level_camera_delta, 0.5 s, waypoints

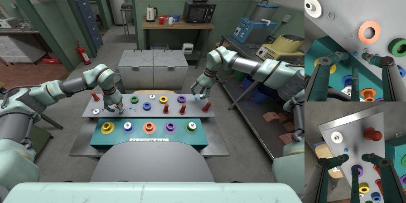R 298 466 447, 0 100 -1, -71 -1 -70, 38, tips 0 -27 147, 23 13 147, -24 14 147. L -204 493 350, 0 100 -1, 26 1 96, 38, tips 0 27 146, 24 -14 146, -23 -14 146. Base. Head 0 50. Camera 619, 0 77 64, 100 0 0

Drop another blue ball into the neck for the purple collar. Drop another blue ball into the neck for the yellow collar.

R514528531501490500501t500500500i500501500m500500500 L500501500501500499499t500500500i500500500m500500500 B501501500
